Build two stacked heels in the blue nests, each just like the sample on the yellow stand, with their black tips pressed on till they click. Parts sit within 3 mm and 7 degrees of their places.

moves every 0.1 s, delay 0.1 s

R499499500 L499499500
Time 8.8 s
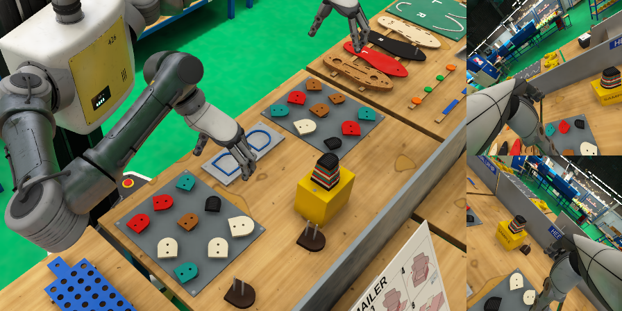C547 R497695429500600500590500456104t509490633i525612635m507613635r489613631e425666372 L565676510500600500410500544104t509510633i525388635m507387635r489387631e528673595

hold
Lr499511501
Lr499545493
Li501500500r500562468
Lr501551444
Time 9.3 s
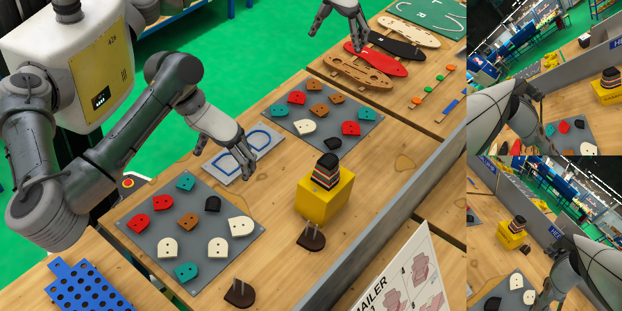C547 R497695429500600500590500456104t509490633i525612635m507613635r489613631e425666372 L565676510500600500410500544104t509510633i525388635m507387635r487421628e528673595

Lr502522452
hold
Lr500499492
hold
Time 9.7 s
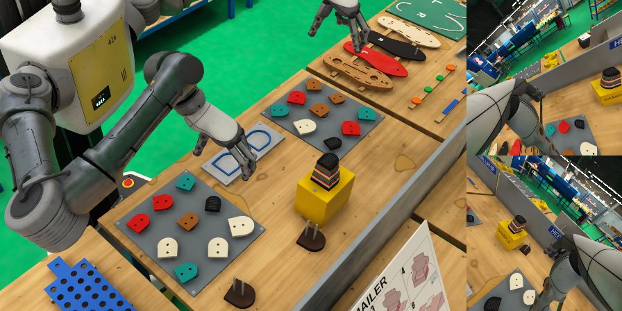C547 R497695429500600500590500456104t509490633i525612635m507613635r489613631e425666372 L565676510500600500410500544104t509510633i526388635m507387635r489457573e528673595

hold
Rr500489501
Rr499455493
Ri501500500r499438468
Rr500450443
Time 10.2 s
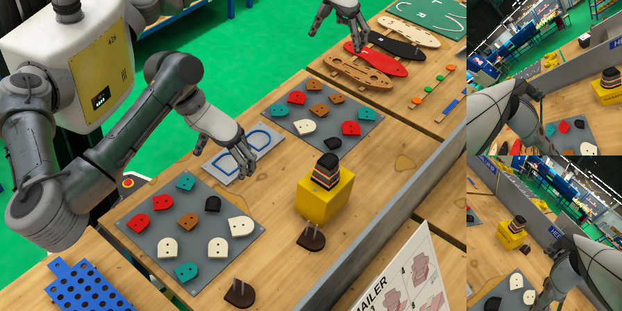C547 R497695429500600500590500456104t509490633i525612635m507613635r488593632e425666372 L565676510500600500410500544104t509510633i526388635m507387635r489456571e528673595

Rr500479452
hold
Rr501500493
Rr501500498
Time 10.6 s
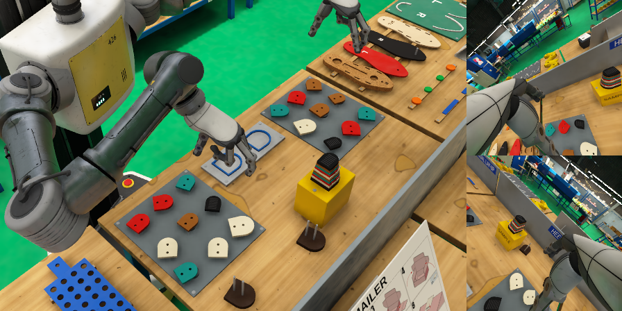C547 R497695429500600500590500456104t509490633i526612635m507613635r488544573e425666372 L565676510500600500410500544104t509510633i526388635m507387635r489456571e528673595

B499503498
B495512492
B491524483
B487537474
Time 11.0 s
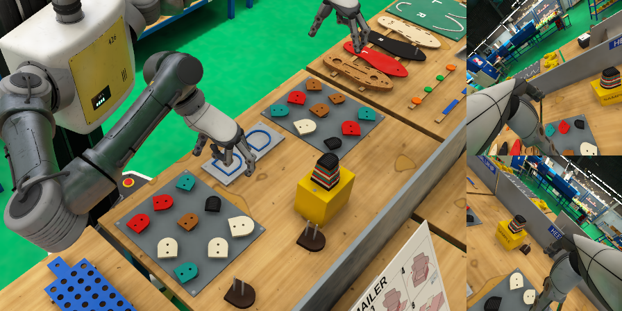C547 R497696429500600500590500456104t509490633i526612635m507613635r489544572e424666374 L565676509500600500410500544104t509510633i526388635m507387635r489456571e529673596

B484547468
L500500504 B481555462
B479561458
B478563456
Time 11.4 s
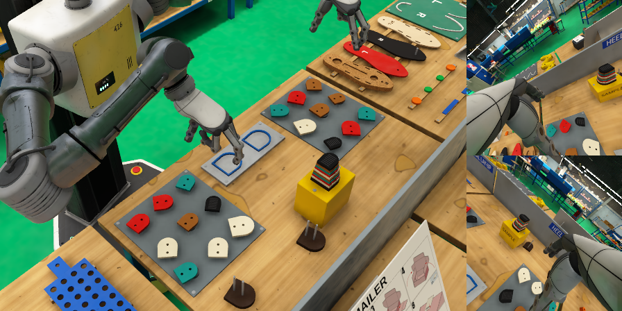C547 R491695440500600500585500448104t509490633i526612635m507613635r489544572e413666390 L566676514500600500415500552104t509510633i526388635m507387635r489456571e537673603

B478563457
B480561459
B482555462
B484547467
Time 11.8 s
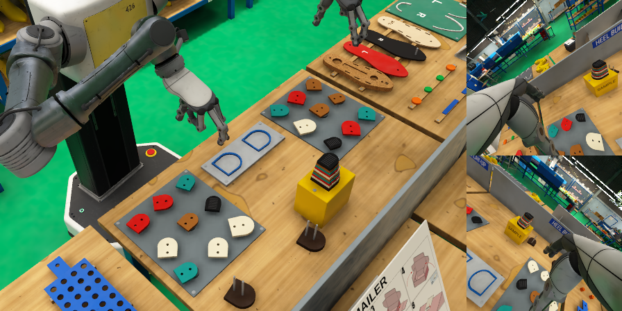C547 R484695456500600500578500438104t509490633i526612635m507613635r489544572e401666416 L567676520500600500422500562104t509510633i526388635m507387635r489456571e550673611

B486537474
B491525483
B495512491
hold
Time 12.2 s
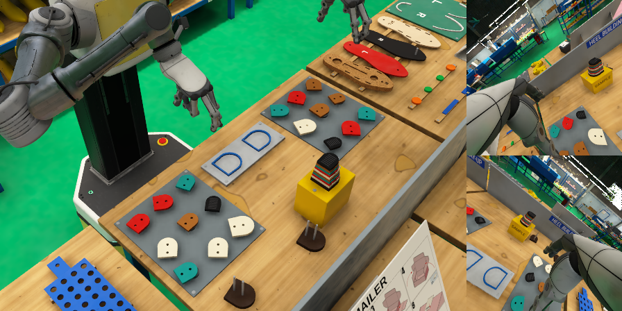C547 R481695466500600500573500432104t509490633i526612635m507613635r489544572e394666432 L569676524500600500427500568104t509510633i526388635m507387635r489456571e559673615

hold
hold
hold
hold
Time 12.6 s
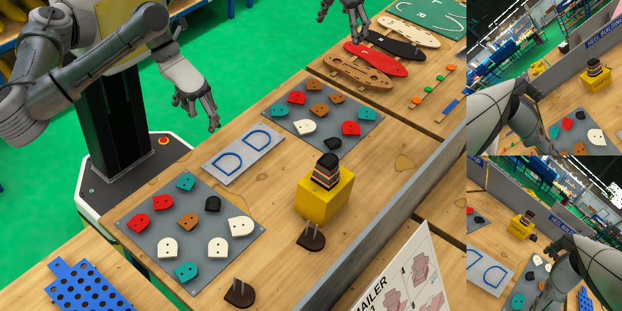C547 R480696465500600500573500431104t509490633i526612635m507613635r489544572e394666433 L569676522500600500427500569104t509510633i526388635m507387635r489456571e559673615

L499499501
R499501503503501499500
R499504508507502498500e498504499
R500506514511503498500e498503499
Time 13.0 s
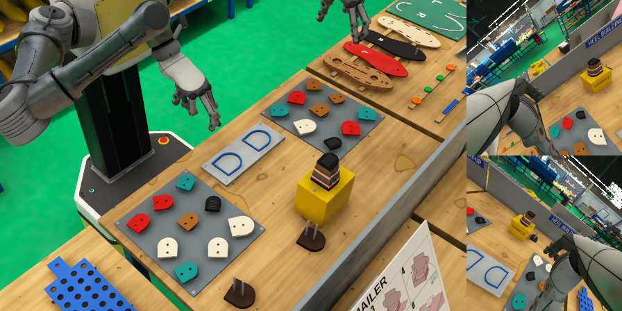C547 R481696467500600501573501431104t509490633i526612635m507613635r489544572e394666433 L569676523500600500427500569104t509510633i526388635m507387635r489456571e559673615

R500507520515504497500e497504499
R500507526520506497500e495506498
R500507531526509497500e496507499
R500506535531512498500e494509498
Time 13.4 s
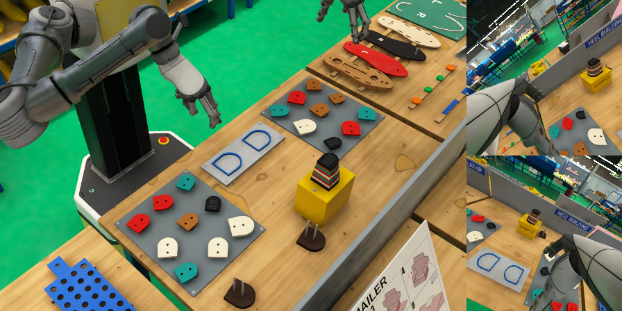C547 R481699475505598522569513428104t509490633i526612635m507613635r489544572e392667433 L569676523500600500427500569104t509510633i526388635m507387635r489456571e559673615

R499502538535515499500e493510498
R499497540540518501500e491510498
R501491540545522503500e489510498
R503484537549526507500e490513498
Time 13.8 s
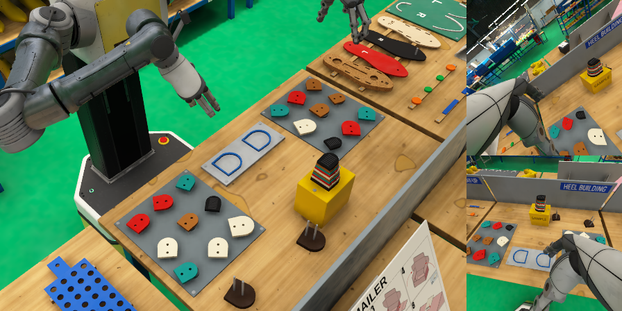C547 R482699492515577562554547430104t509490633i526612635m507613635r489544572e390670432 L569676523500600500427500569104t509510633i526388635m507387635r489456571e559673615

R505477532553530511500e490513499
R509472524556533516500e490513499
R514468513561536521500e488515499
R522464501566537523500e487520498
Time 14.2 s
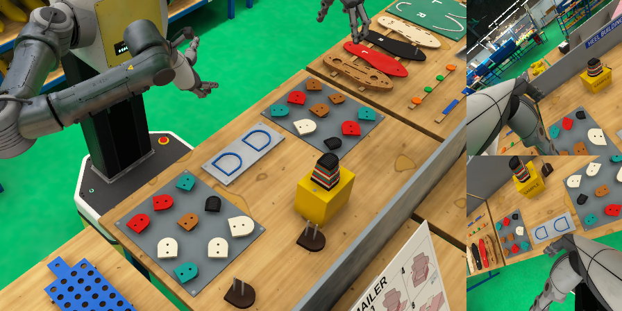C547 R485689506541524588520592466104t509490633i526612635m507613635r489544572e385674432 L569676523500600500427500569104t509510633i526388635m507387635r489456571e559673615

R528465491564534517500e489525499
R531467485554528505500e495530499
R528471482541524492500e499537501
R524473476531524484500e500542502
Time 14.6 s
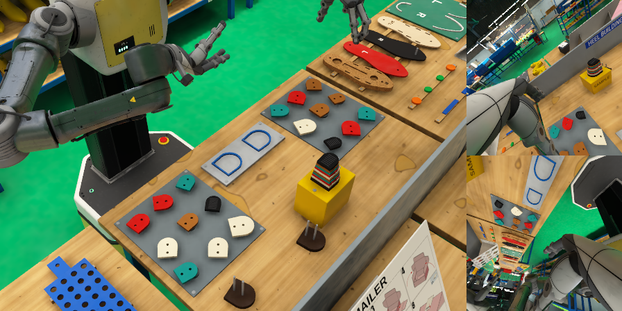C547 R498672503578471556500588547104t509490633i526612635m507613635r489544572e381682431 L569676523500600500427500569104t509510633i526388635m507387635r489456571e559673615

R519477465527526485500e501541504
R518483449531530492500
R521488428542532503500e502522503
R523495412557532513500e505506501
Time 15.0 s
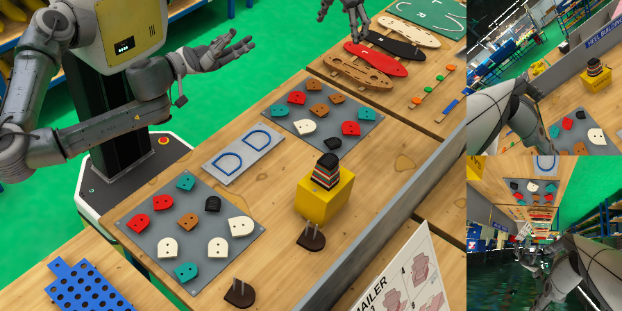C547 R508662486582444507535559573104t509490633i526612635m507613635r489544572e381695432 L569676523500600500427500569104t509510633i526388635m507387635r489456571e559673615

R521506406567530518500e507492499
R513516412570529517500e508483498
R503524422569529514500e507479498
R494528435566530512500e504477498
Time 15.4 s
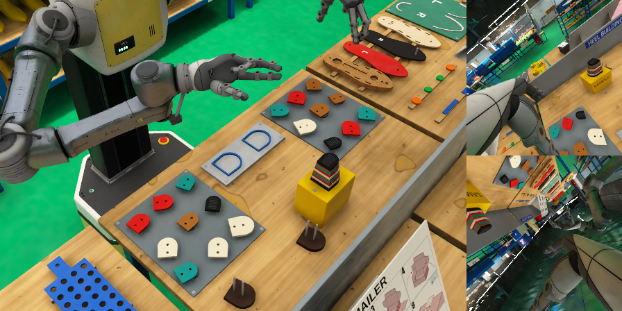C547 R516665447578490438562499578104t509490633i526612635m507613635r489544572e383693432 L569676523500600500427500569104t509510633i526388635m507387635r489456571e559673616

R487530447561531510500e506477498
R482531460556532509500e506479499
R478529470551532508500e505481499
R475525480545531507500e504481500 Le500497499
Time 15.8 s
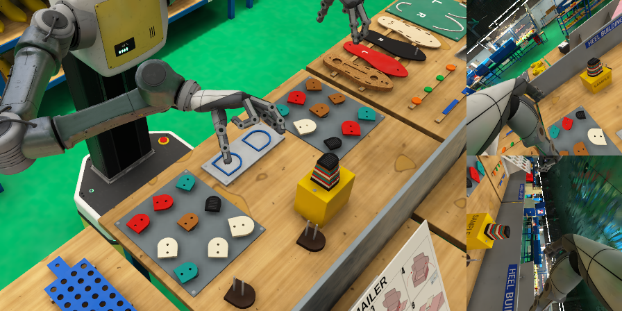C547 R511682423545561434589461525104t509490633i526612635m507613635r489544572e384684431 L569676523500600500427500569104t509510633i526388635m507387635r489456571e559674615

R473523488539530507500e504482501
R475518494533528507500e506484501
R476514497529525507500e506486501
R478511501524522507500e505488501
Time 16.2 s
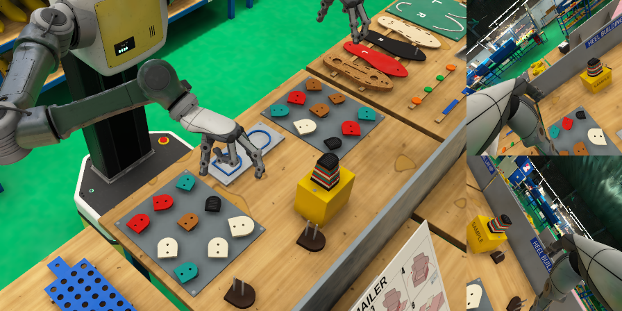C547 R500693418516593468590473466104t509490633i526612635m507613635r489544572e384677431 L569676523500600500427500568104t509510633i526388635m507387635r489456571e559673616

R481508503519519506500e505490501
R484505503514515505500
R488502503510511504500
R492502503507508503500
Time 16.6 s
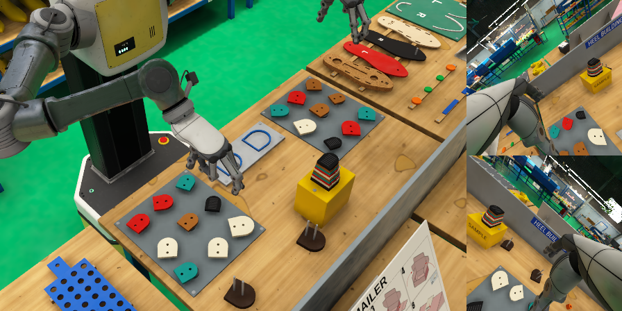C547 R492697420503600494577494437104t509490633i526612635m507613635r489544572e384673432 L569676523500600500427500569104t509510633i526388635m507387635r489456571e559673615

R496500502
R498499501
hold
R499499501500500500500
hold
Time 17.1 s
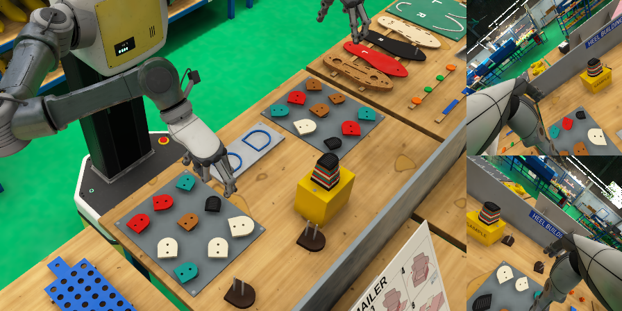C547 R489698420500600500573500431104t509490633i526612635m507613635r489544572e384672432 L569676523500600500427500569104t509510633i526388635m507387635r489456571e559673615

R503500501t501505501i500497501m500497500
R514504500t501507501i500493501m500494500
R526508499500499500500i500490500m500491500
R538512498500498500500t501504500i500497499m500495500
R545515498499497500500t501503500i500498499m500495500
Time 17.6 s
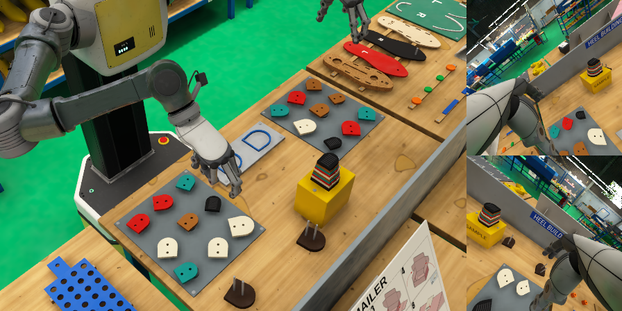C547 R495700420500600501573500432092t510496634i526604636m506606635r489544572e390674432 L569676523500600500427500568104t509510633i526388635m507387635r489456571e559673615

R550517498499497500500t500501500i499500500m501500500e549508508
R552517498499497499500t500504500i500496500m500497500r500500499
R552517498t500499500i500499500m500499500r500499500
R552518498499498499500t500501500i500499500r500499500
